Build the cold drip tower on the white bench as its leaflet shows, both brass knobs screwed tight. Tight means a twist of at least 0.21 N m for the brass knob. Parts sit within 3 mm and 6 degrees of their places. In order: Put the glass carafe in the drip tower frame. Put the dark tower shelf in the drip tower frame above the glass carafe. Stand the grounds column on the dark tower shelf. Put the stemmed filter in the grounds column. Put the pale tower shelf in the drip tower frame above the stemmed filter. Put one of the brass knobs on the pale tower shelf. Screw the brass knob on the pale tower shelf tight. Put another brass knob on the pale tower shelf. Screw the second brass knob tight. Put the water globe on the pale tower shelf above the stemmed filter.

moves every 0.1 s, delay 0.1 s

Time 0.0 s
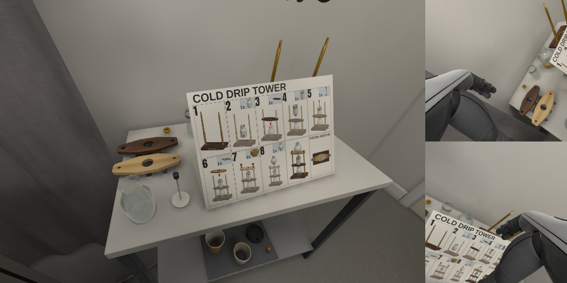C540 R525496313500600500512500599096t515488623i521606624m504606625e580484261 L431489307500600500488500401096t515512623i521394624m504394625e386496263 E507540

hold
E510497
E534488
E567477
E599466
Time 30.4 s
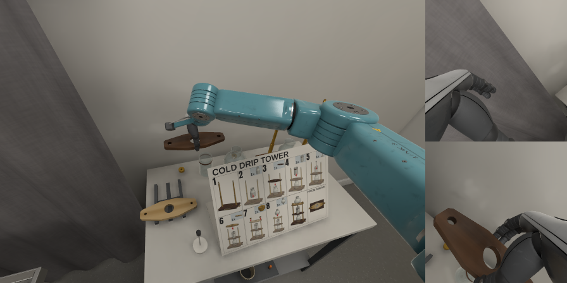C542 R487595364500600500475499597067t515506624i524587625m507587625e564550318 L400490301500600500526500403096t515512623i521394624m504394625e384499240 E485542

R548472514e538485494
R548473513e536487492
R548473514e534488490
R547472514e531487489
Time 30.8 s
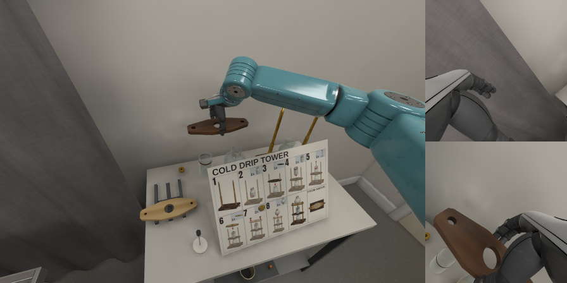C542 R507584369500600500475500597067t515506624i524587625m507587626e580544316 L400490301500600500526500403096t515512623i521394624m504394625e384499240 E485542

R547472514
R547472514
R548472514
R548472514
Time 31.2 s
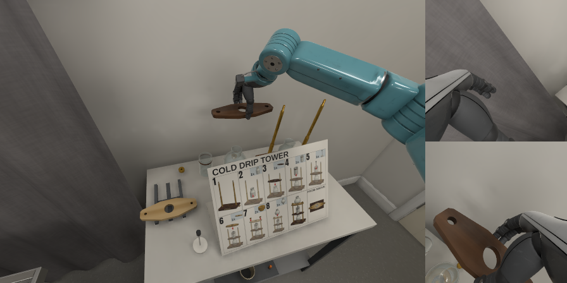C542 R527572375500600500474500597067t515506624i524587625m507587626e592540311 L400490301500600500526500403096t515512623i521394624m504394625e384499240 E485542

R548473513m499488498
R547473513
R547473514
R548473514e508486494
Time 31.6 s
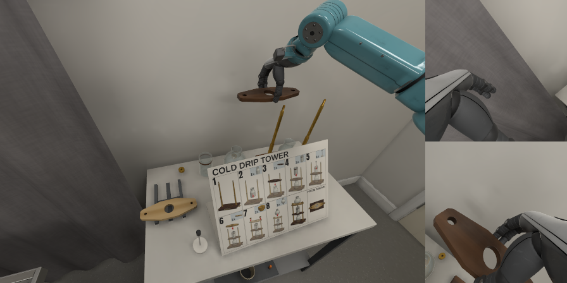C542 R547561381500600500475500597066t515506624i524587625m506587625e600536307 L400490301500600500526500403096t515512623i521394624m504394625e384499240 E485542

R549477514
R551483515
R549498514
R545517513
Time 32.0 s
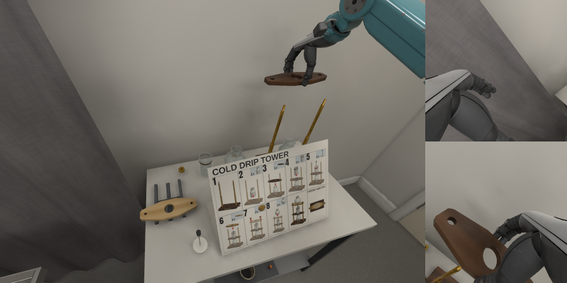C542 R568551387500600500474500597066t515506624i524587625m506587625e603531304 L400490301500600500526500403096t515512623i521394624m504394625e384499240 E485542

R535534510
R521542507
R510540503
R503531501
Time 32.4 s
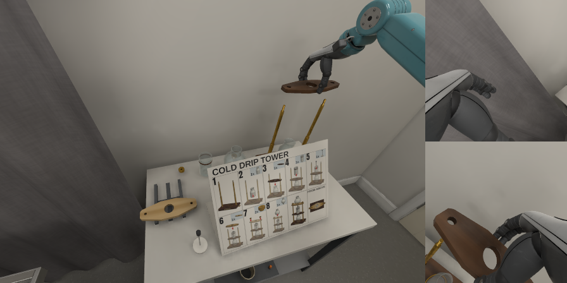C542 R582563391500600500475500597066t515506624i524587625m506587625e606536302 L400490301500600500526500403096t515512623i521394624m504394625e384499240 E485542

R501519500
hold
R500501500
hold
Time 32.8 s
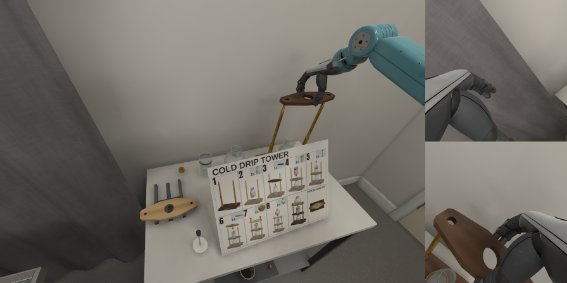C542 R584572392500600500475500597066t515506624i524587625m506587625e607540301 L400490301500600500526500403096t515512623i521394624m504394625e384499240 E485542

hold
R499501500500499500500
R498503500
R498505500
R499505499
R500505499
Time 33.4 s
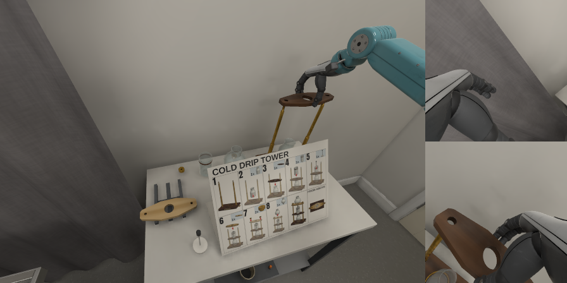C542 R583573392500600500474500596066t515506624i524587625m506587625e607541301 L400490301500600500526500403096t515512623i521394624m504394625e384499240 E485542

R500505500
R500505500e501498499
R500505500
R500505500
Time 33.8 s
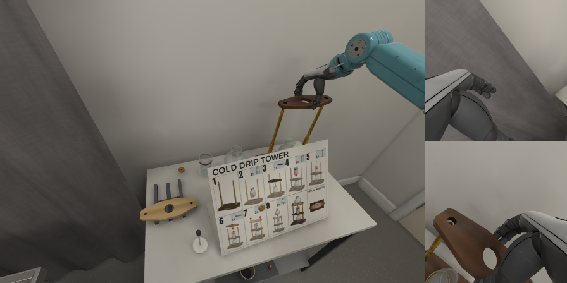C542 R583576392500600500474500597066t515506624i524587625m506587625e608541300 L400490301500600500526500403096t515512623i521394624m504394625e384499240 E485542

R500506500
R500505500
R500505500
R500505500
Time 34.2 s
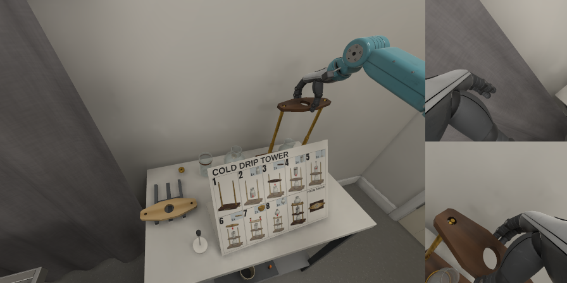C542 R583578392500600500474500597066t515506624i524587625m506587625e608542300 L400490301500600500526500403096t515512623i521394624m504394625e383499240 E485542

R500505500
R500505500
R500505500
R500505500
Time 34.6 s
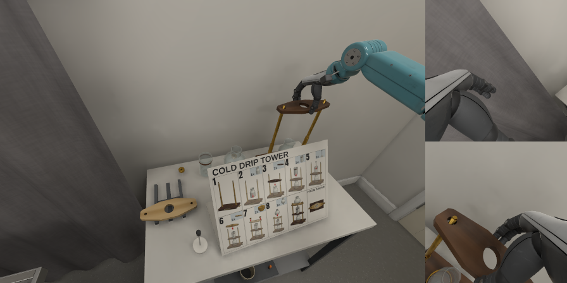C542 R583580392500600500474500597066t515506624i524587625m506587625e608543300 L400490301500600500526500403096t515512623i521394624m504394625e383499240 E485542

R500505500
R500504500
hold
hold
